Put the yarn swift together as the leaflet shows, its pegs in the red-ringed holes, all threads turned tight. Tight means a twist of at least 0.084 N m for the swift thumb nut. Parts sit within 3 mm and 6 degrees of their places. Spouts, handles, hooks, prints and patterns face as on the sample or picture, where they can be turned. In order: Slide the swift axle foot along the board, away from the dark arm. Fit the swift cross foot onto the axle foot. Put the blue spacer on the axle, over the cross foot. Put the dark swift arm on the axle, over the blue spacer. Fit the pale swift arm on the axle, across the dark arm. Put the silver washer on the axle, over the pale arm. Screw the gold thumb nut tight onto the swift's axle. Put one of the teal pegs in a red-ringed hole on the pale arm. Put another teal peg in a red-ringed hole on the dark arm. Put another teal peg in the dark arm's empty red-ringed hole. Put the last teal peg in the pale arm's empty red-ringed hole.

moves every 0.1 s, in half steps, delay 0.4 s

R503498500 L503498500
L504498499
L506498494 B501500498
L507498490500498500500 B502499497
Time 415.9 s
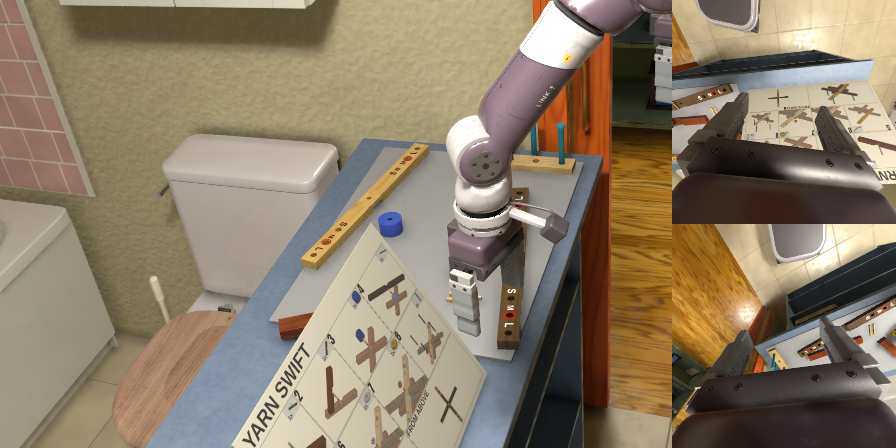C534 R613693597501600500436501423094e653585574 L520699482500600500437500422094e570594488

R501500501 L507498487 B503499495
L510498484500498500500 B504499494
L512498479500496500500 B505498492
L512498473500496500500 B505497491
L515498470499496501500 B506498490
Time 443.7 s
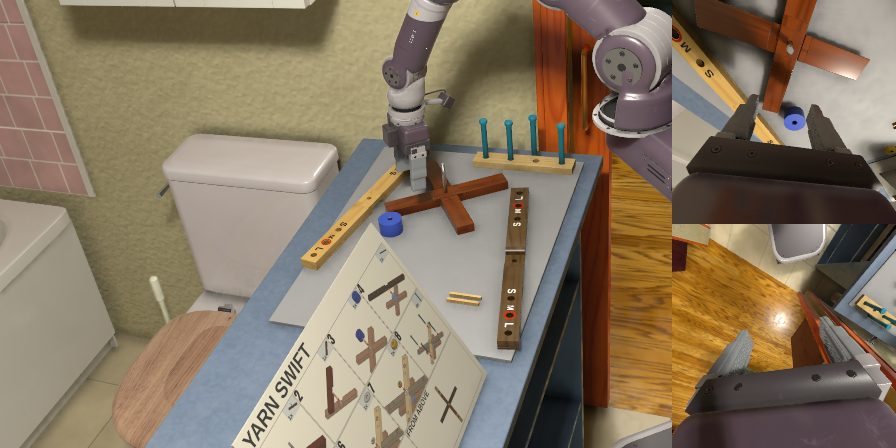C534 R650693657501600500404501471094e671585615 L497746636495600499535501406068e533632613

L491524486499492501500
L500516494
L501508499
hold
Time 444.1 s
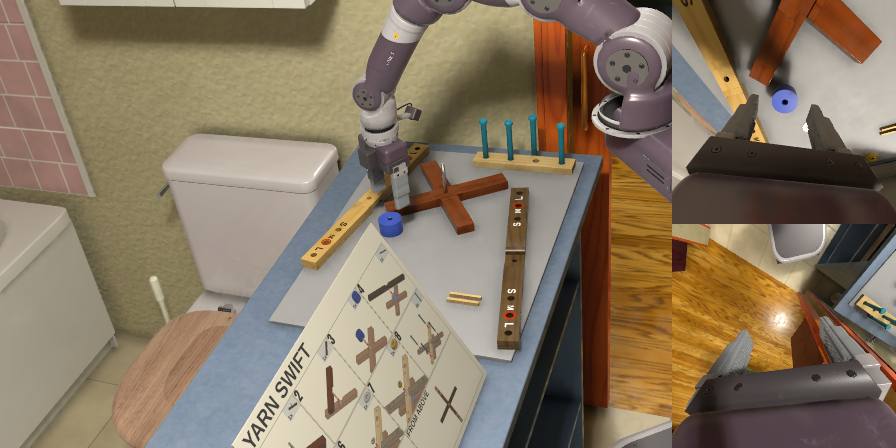C534 R649693657501600500404501471094e670585615 L487749626500600500556500417068e525637606

hold
hold
hold
hold
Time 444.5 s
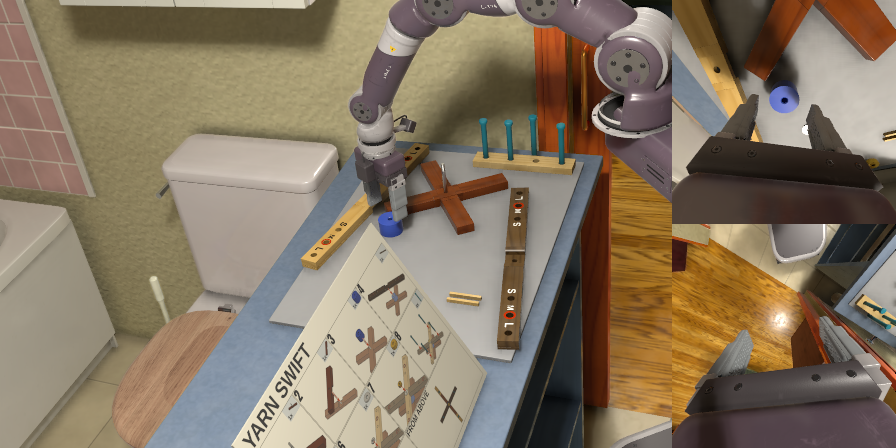C534 R650693657501600500404501471094e671585615 L485754624500600500559500420068e524641605

hold
L504508499
L506520500
L504530499
L504534499
L501528499
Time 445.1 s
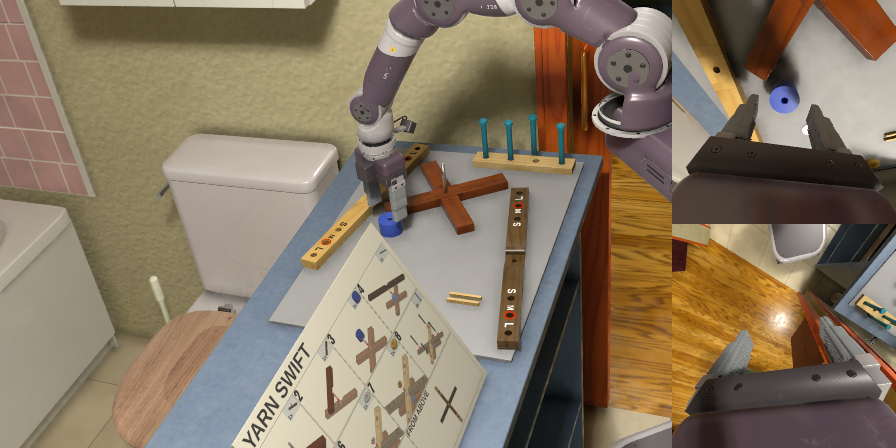C534 R650693657501600500404501471094e670585615 L485754624500600500559500419068e524641605

L501518499
L503508497
hold
L503498500
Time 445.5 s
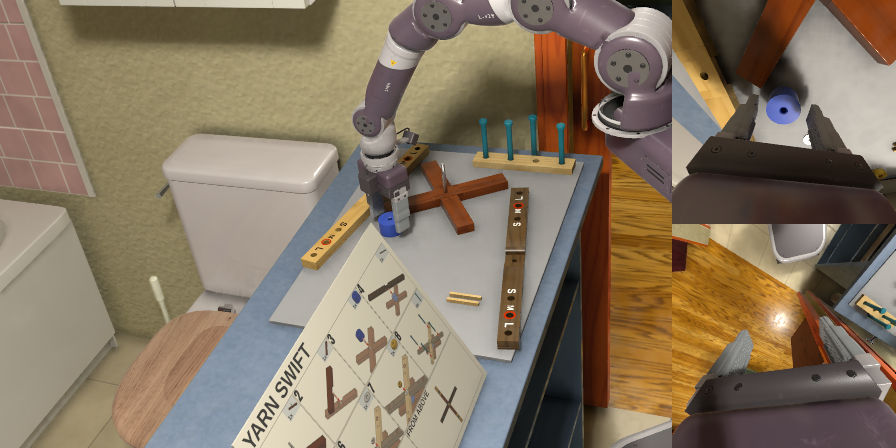C534 R650693657501600500404501471094e670585615 L486761624500600499559499419068e523646606

L503498500500500500483
hold
hold
hold
L501496499500500500460
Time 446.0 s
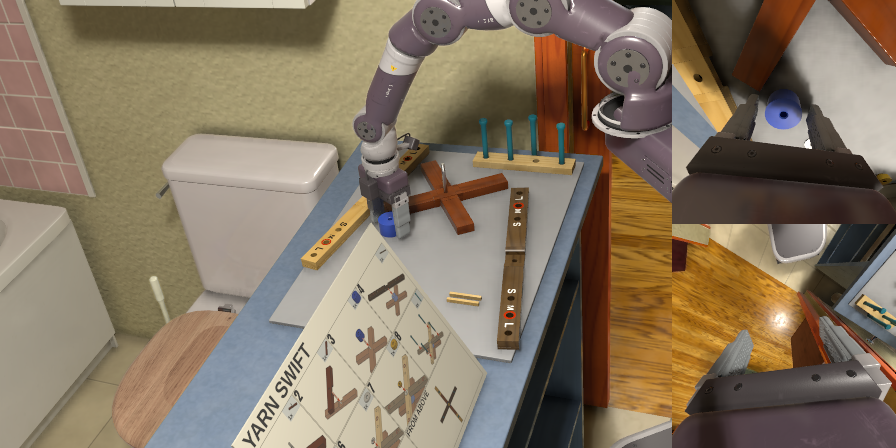C534 R650693657501600500404501471094e671585615 L486763624500600500559500419068e522649606

L501496499500500500460
L503498500500500500490
L503498500500500500490
L501496499500500500490
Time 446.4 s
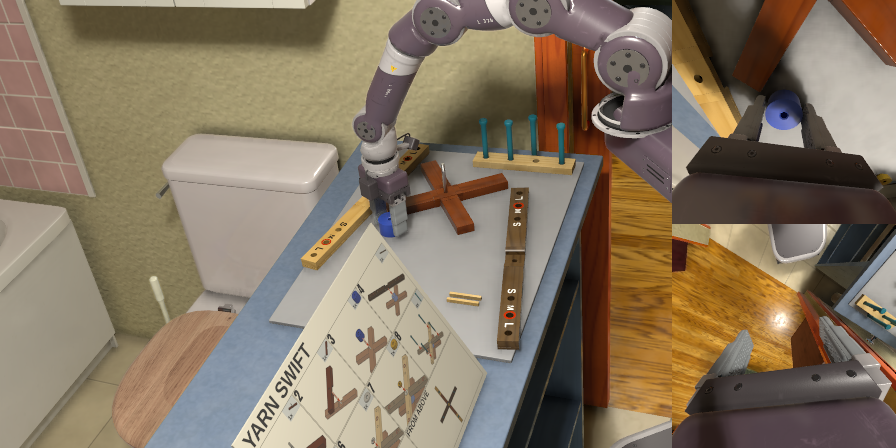C534 R650693657501600500404501471094e671585615 L486763624500600500559500419051e522649606

hold
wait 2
L504498499
hold
hold
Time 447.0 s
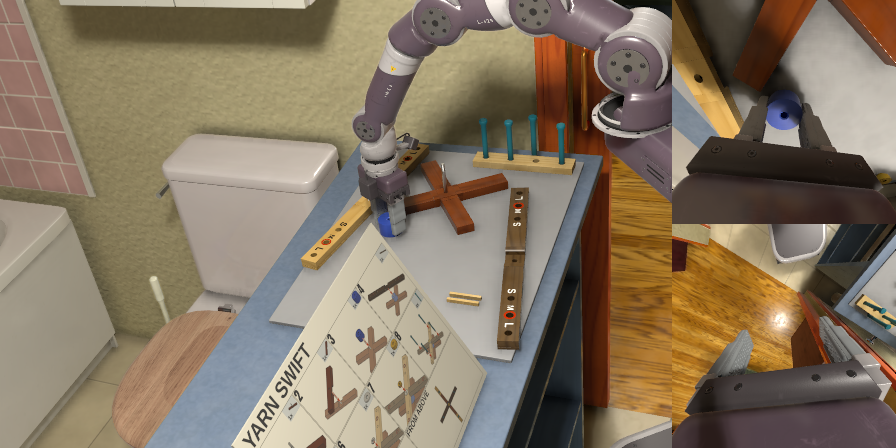C534 R650693657501600500404501471094e670585615 L486763624500600499559499419044e522649606

hold
L501484499
L501468499
L504444501
L509426503
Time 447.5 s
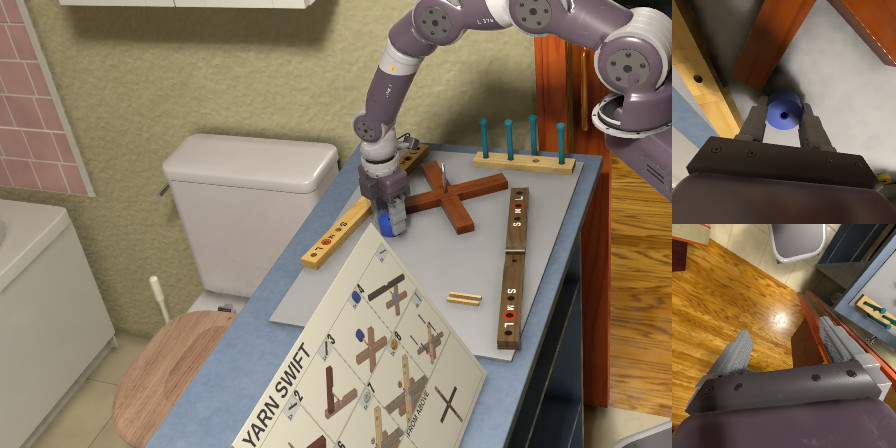C534 R650693657501600500404501471094e671585615 L486763624500600499559499419044e522649606

L520420511
L534426519
L550442532
L563456544
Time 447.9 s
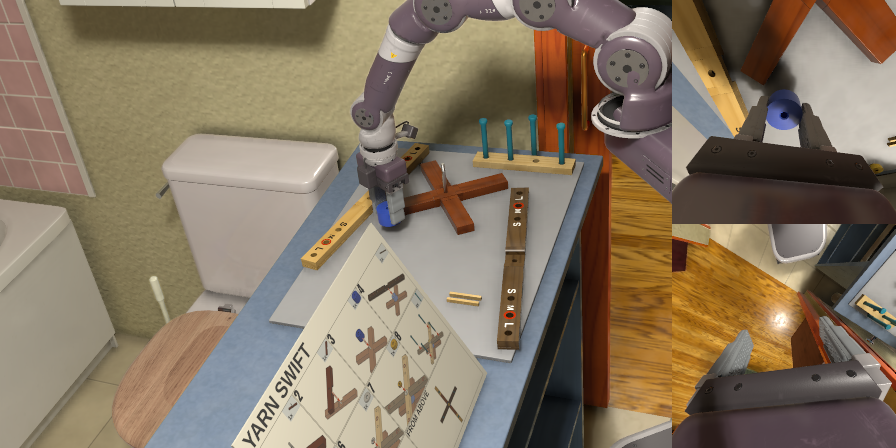C534 R649693657501600500404501471094e671585615 L486755625500600500559500419044e523643606

L573470551
L580478552501500499500
L576484548
L564488540
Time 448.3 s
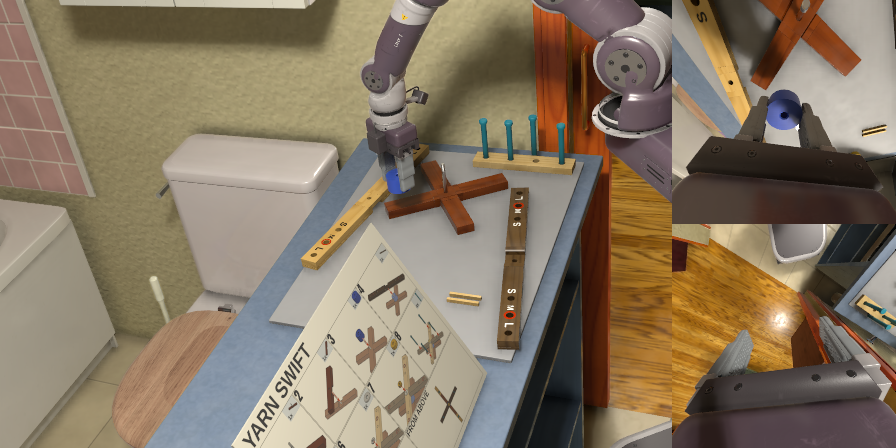C534 R650693657501600500404501471094e670585615 L494741630500600499559500419044e530630607

L544500529
L527510518
L514516508
L504514501
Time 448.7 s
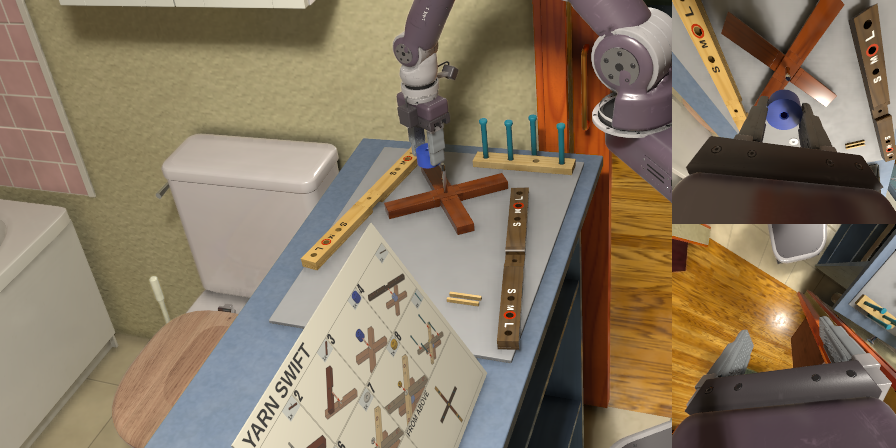C534 R650693657501600500404501471094e670585615 L510737641500600500559500419044e540623614

L501508499
hold
hold
hold
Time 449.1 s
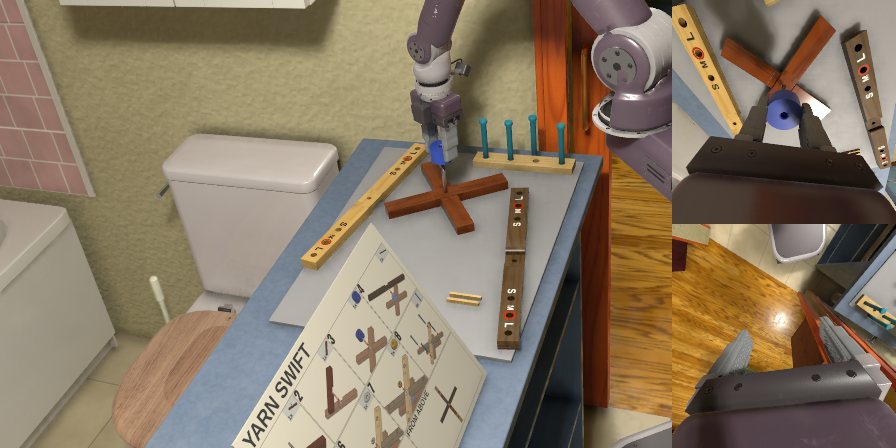C534 R650693657501600500404501471094e671585615 L515739645500600500559500419044e543624617

hold
L501498499
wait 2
L501504499
L500510500
L500512500
L501514499
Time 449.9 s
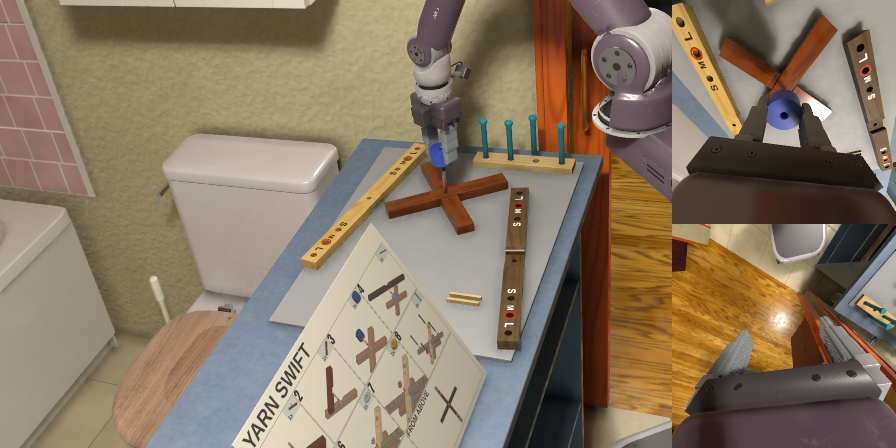C534 R650693657501600500404501471094e671585615 L514740645500600500559500419044e543625617

L503516497
L501516499
L501512499
L503510497
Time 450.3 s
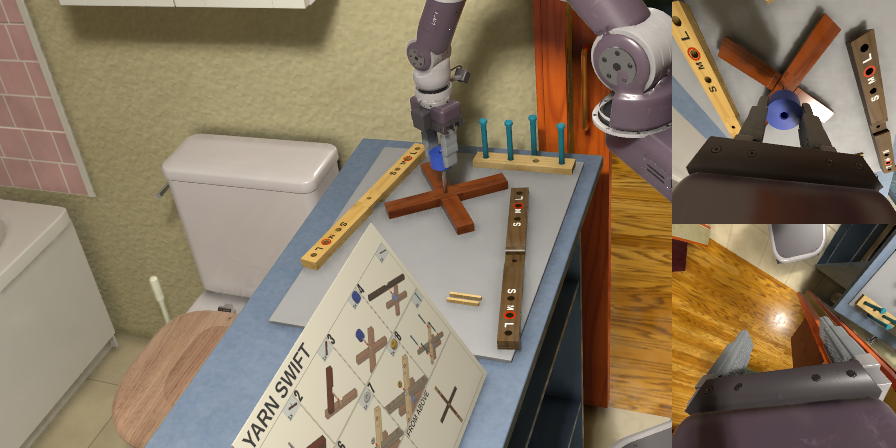C534 R650693657501600500404501471094e671585615 L514743645500600500559500419044e542627618

hold
hold
hold
L501506499
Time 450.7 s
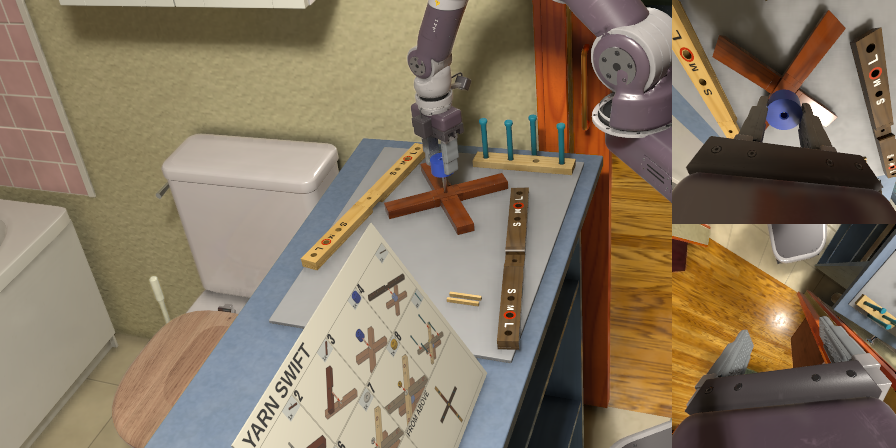C534 R650693657501600500404501471094e671585615 L514746645500600500559500419044e541630619

L501516499
L501528499
L501536501
L503536500
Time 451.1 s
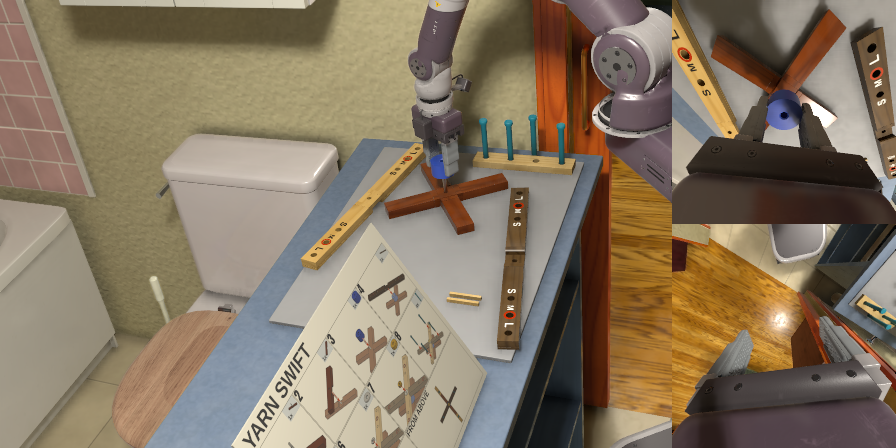C534 R650693657501600500404501471094e671585615 L514747645500600500559500419044e541630619

L501528499
L501518499
L501512499
hold
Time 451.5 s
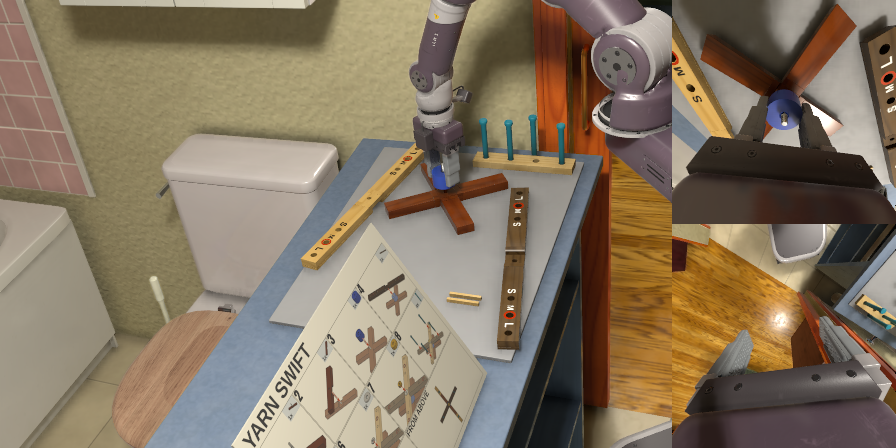C534 R650693657501600500404501471094e671585615 L514754645500600500559499419044e539635621

hold
hold
L501500499500500500516
hold
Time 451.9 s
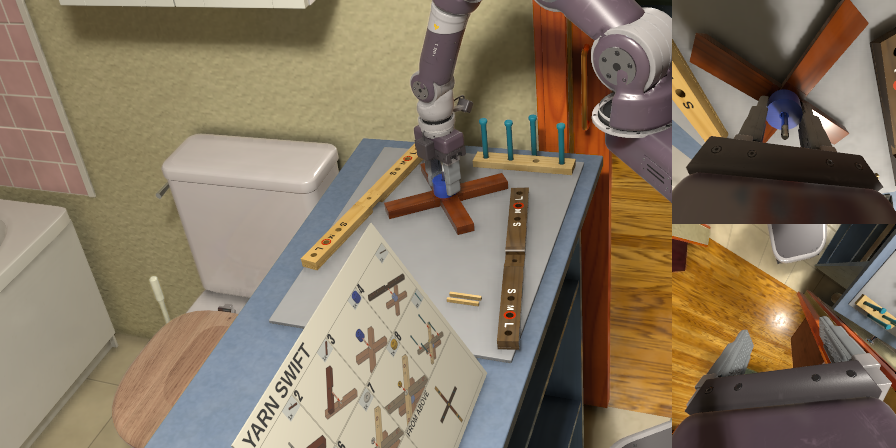C534 R650693657501600500404501471094e671585615 L514758645500600500559500419044e538640622

hold
hold
L503494497
L504484499
L503470500
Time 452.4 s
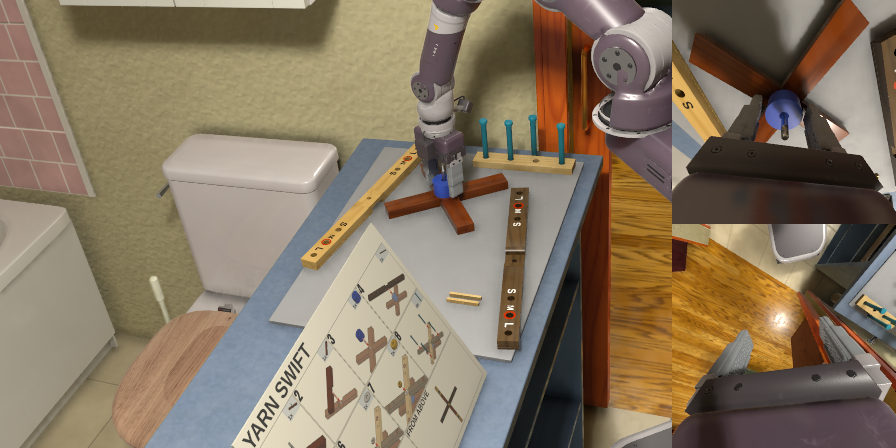C534 R650693657501600500404501471094e671585615 L514759645500600500559500419060e538640622

L501446499
L501424496
L505414489
L511416474500498500496
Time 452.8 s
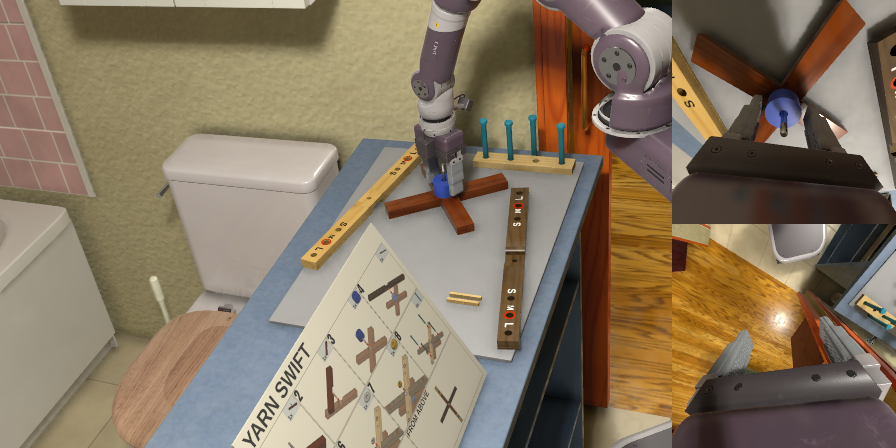C534 R650693657501600500404501471094e671585615 L514757645500600500559500419060e538639621

L517430453499486499500
L523444433499476499496
L527460417499472499500
L531474407499470499500
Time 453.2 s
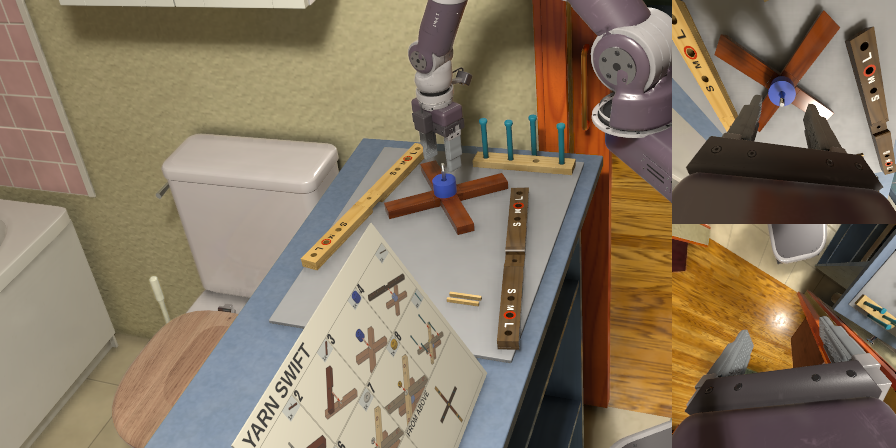C534 R650693657501600500404501471094e670585615 L515741643500600500559500419060e542627618

L533488402500470500500
L535498400500470500500
L535506400499470499500
L535512400497470500500
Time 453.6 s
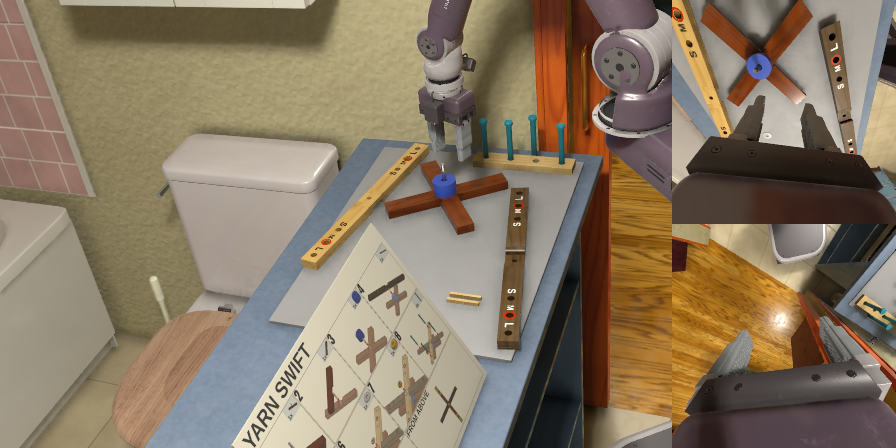C534 R650693657501600500404501471094e670585615 L520730628500600500572500431052e546613608

L536514399497470500500
L535514400499470499500
L532518403499470499500
Re500498500 L531524410497472500500e492516445
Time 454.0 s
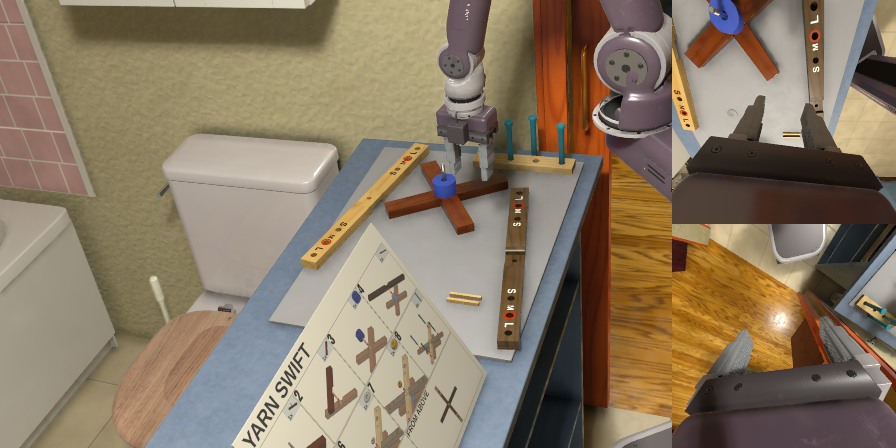C534 R650693657501600500404501471094e670585615 L527730607500600501586500449052e548608596

L527536426497476500500e476530455
L522550443500482500500e453542463
L513562463500490500500e444558474
Re501500499 L508568477e457568487
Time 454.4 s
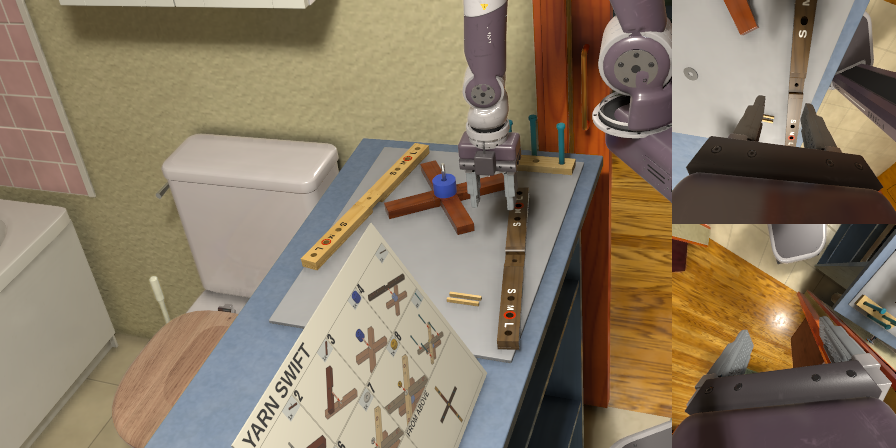C534 R650693657501600500404501471094e670585615 L534734587500600501595500469052e547608585

L504564490
L506554497
L503538500
L503522500
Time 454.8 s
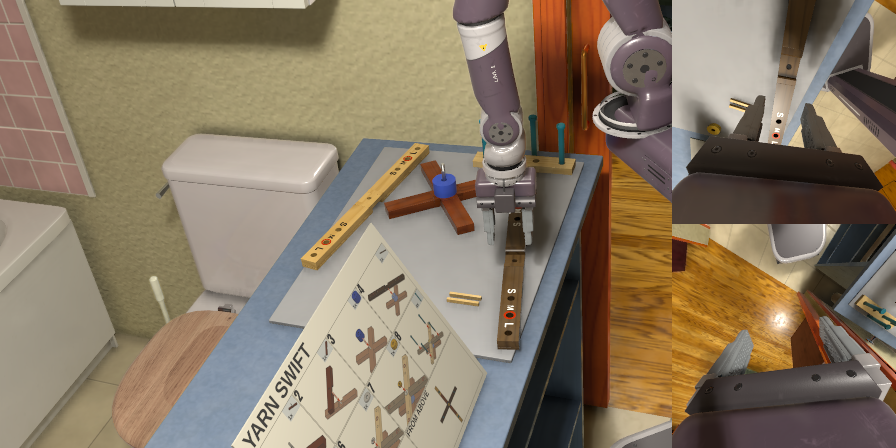C534 R650693657501600500404501471094e670585615 L537746576501600501598500480052e538617576

hold
L503502500
hold
hold
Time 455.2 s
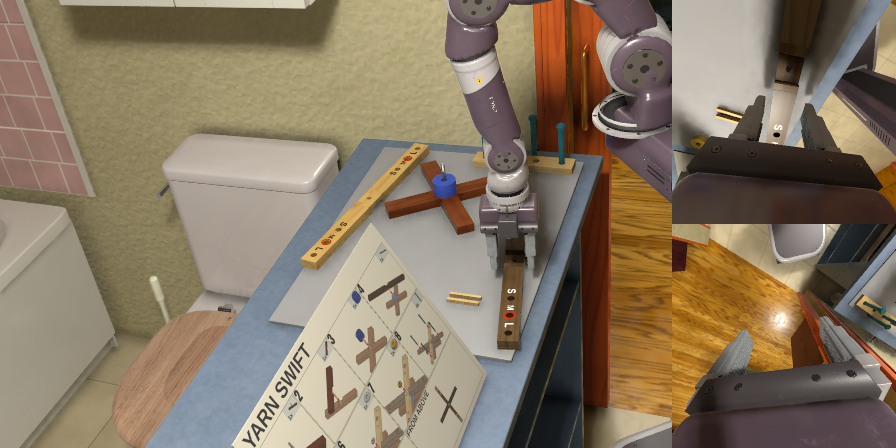C534 R650693657501600500404501471094e670585615 L538757575501600500598500480052e532629576

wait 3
L501506499
L500514500
L501522501
L503528500
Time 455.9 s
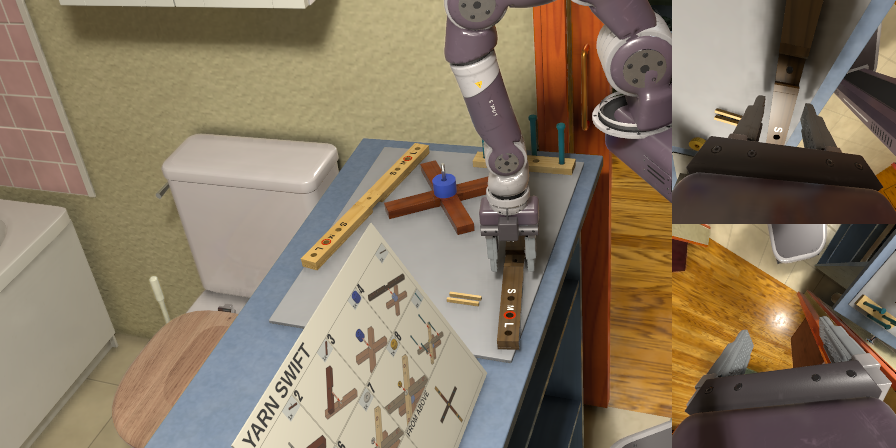C534 R650693657501600500404501471094e670585615 L538758575500600500598500480052e531631576

L500522500
L500514500
L503506500
hold
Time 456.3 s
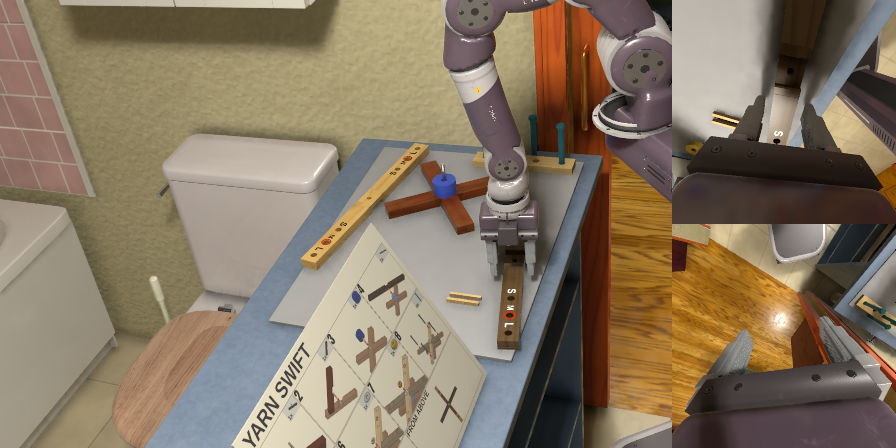C534 R650693657501600500404501471094e670585615 L538761575501600500598499480052e530634576

hold
L503498500499500501488
hold
L500498500
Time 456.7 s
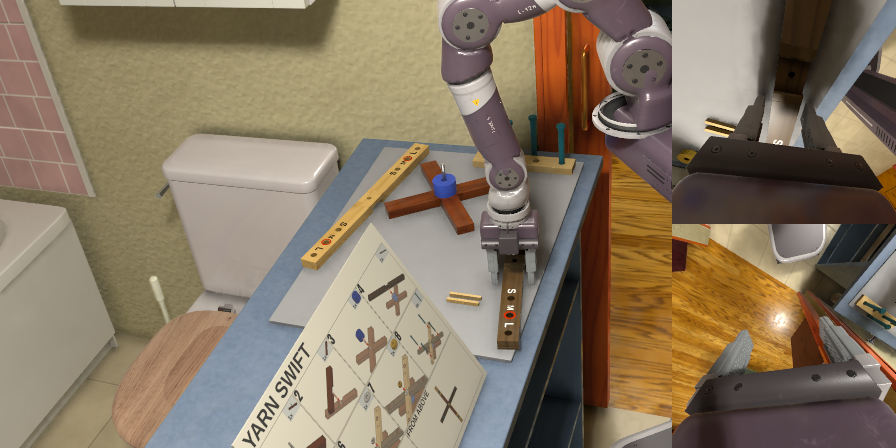C534 R650693657501600500404501471094e670585615 L538765575500600500598500480052e529638576

hold
hold
L503498500500500500460
hold
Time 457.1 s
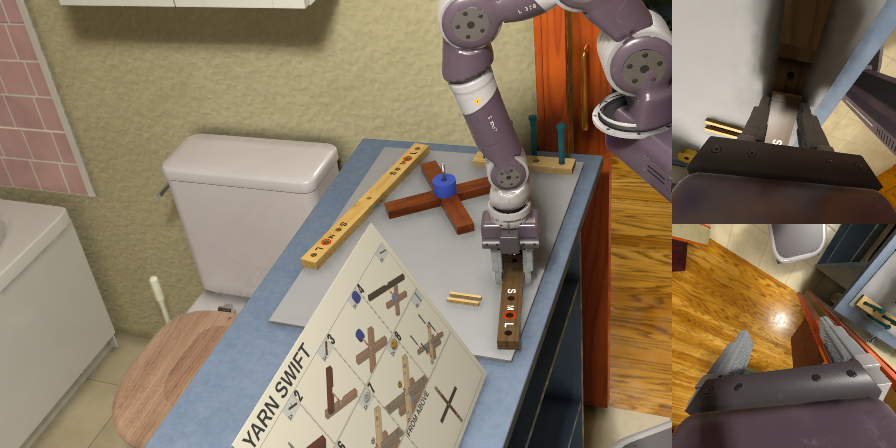C534 R650693657501600500404501471094e670585615 L538765575500600499598500480040e529638577

hold
hold
L501488499
L501474501
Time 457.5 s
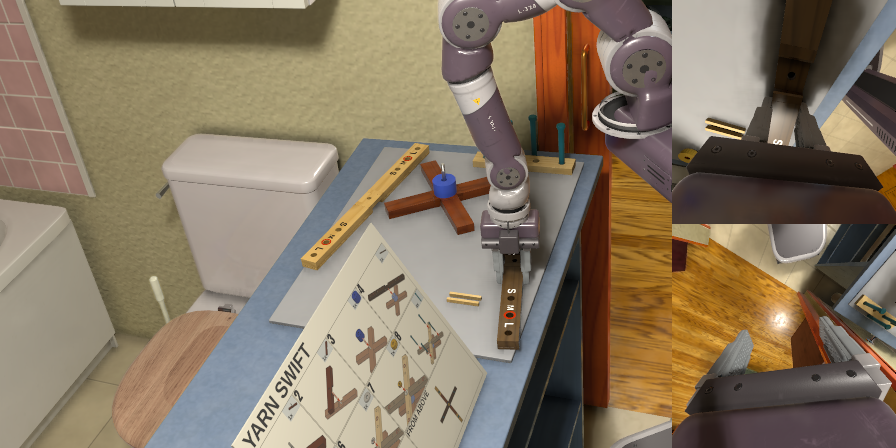C534 R650693657501600500404501471094e670585615 L538764575500600499598500480034e529638577

L499454510503498500500
L495438523503496500500
L485436544500492500500
L480442564500486500500
L475448578501482499500
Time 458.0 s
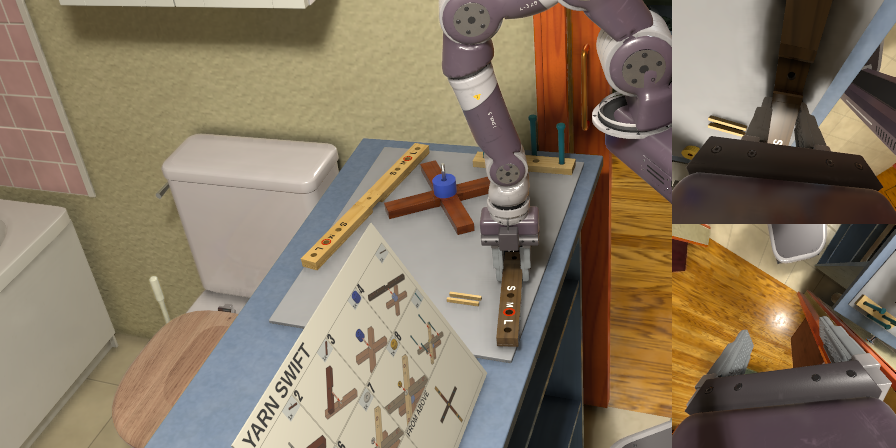C534 R650693657501600500404501471094e670585615 L538762575500600499598500480034e530635577

Re500502500 L472452584501482499500e511458561
Re500504500 L469458584500484500500e493464565
L471466585500484500500e507476556
L468474591500482500500e524488548
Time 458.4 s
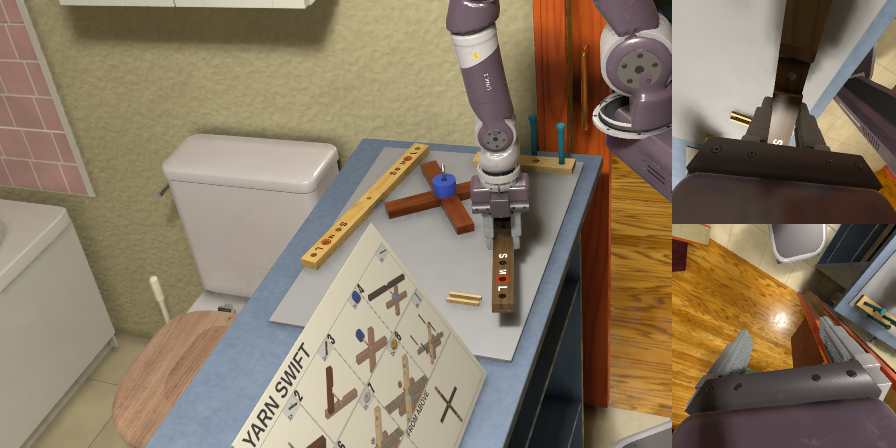C534 R650693657501600500404501471094e670585615 L534749584499600499599501487034e536622585

L468478594501482501500e522498543
L471484594503484500500
L471490591503484500500
L473496580503486500500
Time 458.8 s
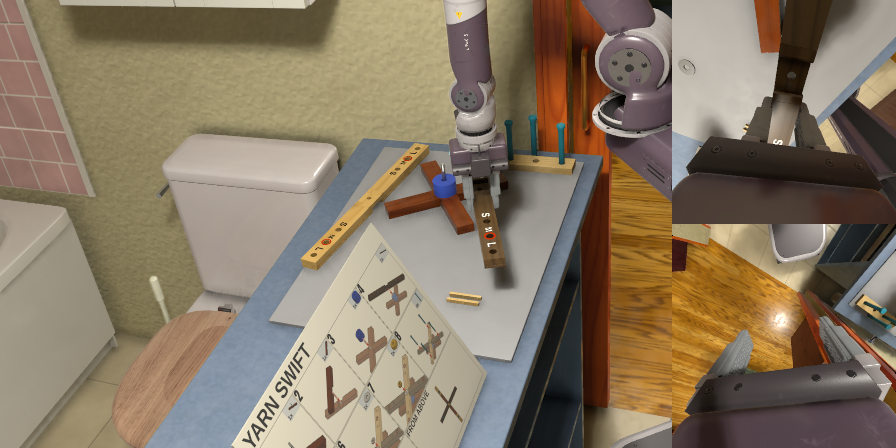C534 R649693657501600500404501471094e671585615 L528740603500600500600500501034e538614598

L479498565503488500500
L487506546503492500500
L493514527501496501500
L497518511
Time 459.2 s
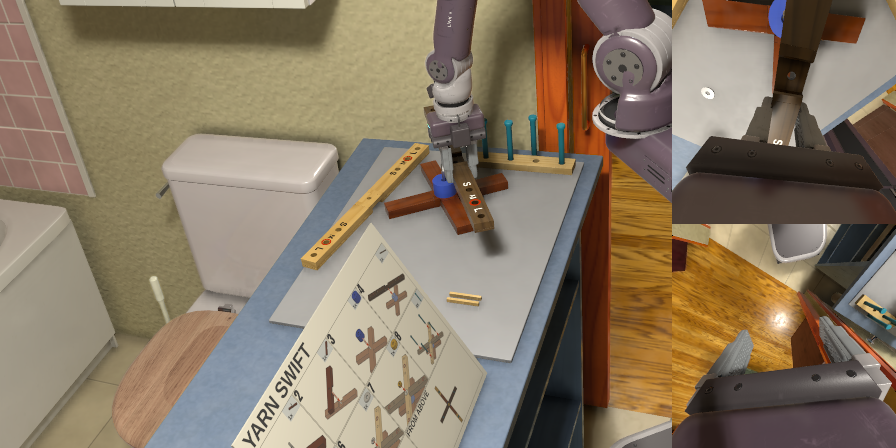C534 R650693657501600500404501471094e671586615 L521737623500600499599500514034e541615608

L500514503
L501508499
hold
hold
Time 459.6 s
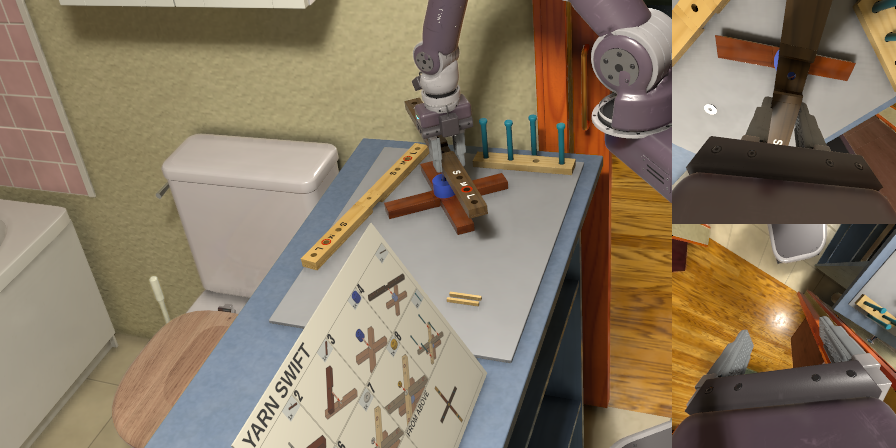C534 R650693657501600500404501471094e671586615 L517739634501600499598500520034e541619613

hold
hold
hold
hold
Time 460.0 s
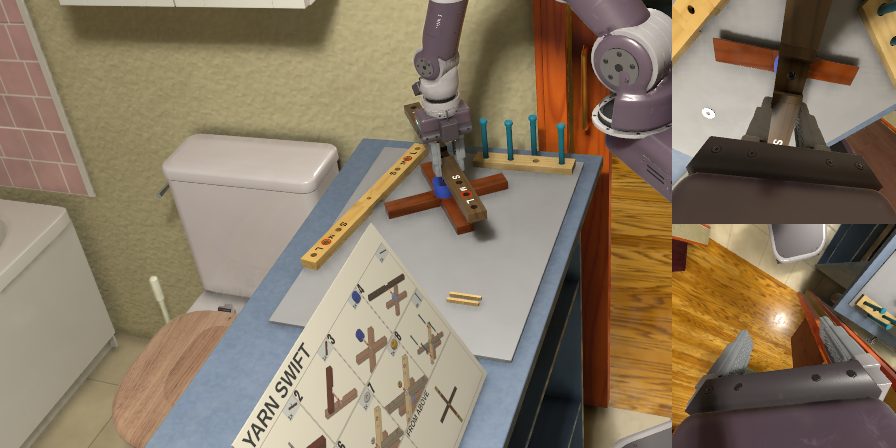C534 R650693657501600500404501471094e671586615 L517742634500600499598500520034e540622614

L503502497
L503508497
L503512497
L501512499
L501514499
L501514499
L501510499
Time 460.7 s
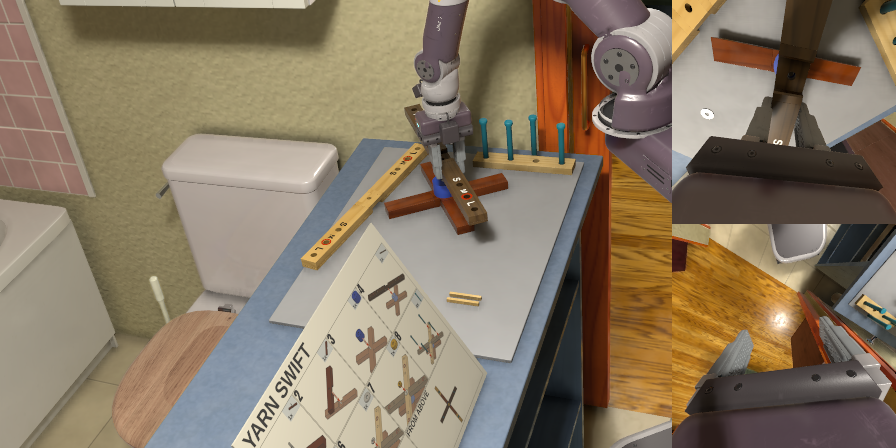C534 R650693657501600500404501471094e671586615 L517743634500600499598500520034e540622615

L503508500
hold
hold
L503496497
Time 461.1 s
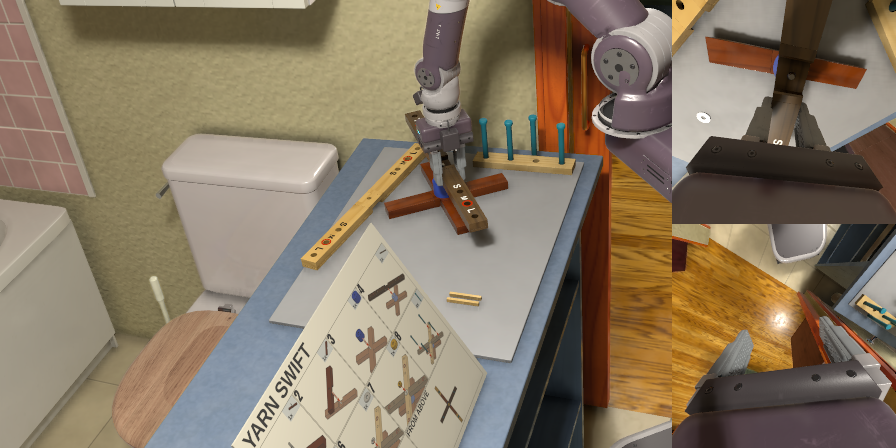C534 R650693657501600500404501471094e671586615 L517747634500600499598500520034e538625616

hold
hold
hold
L501508499
L501516499
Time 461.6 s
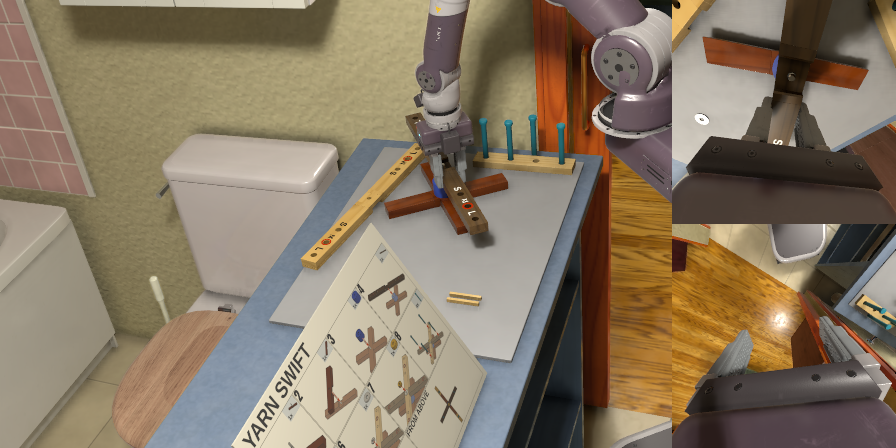C534 R650693657501600500404501471094e671586615 L517748634500600500598500520034e538627616

L503518500
L503514500
L501506499
hold
hold
